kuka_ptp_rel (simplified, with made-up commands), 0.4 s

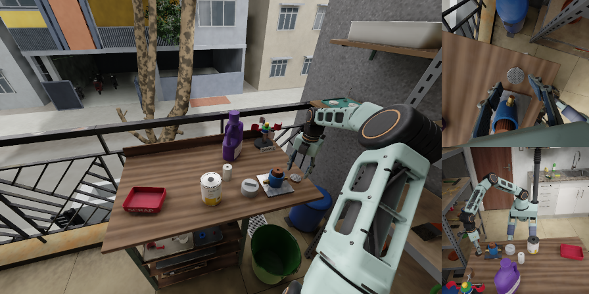R joints 47 51 37 74 -31 64 -140, 571 -270 66, 1 0 -100, -75 -67 0, 68. Torso joints 233. Base. Camera 7 130 642, 80 -5 -60, -6 -100 0

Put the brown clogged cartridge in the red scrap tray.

PTP_REL {A1 1.58, A2 -6.42, A3 6.24, A4 4.51, A5 0.18, A6 4.13, A7 -8.33}
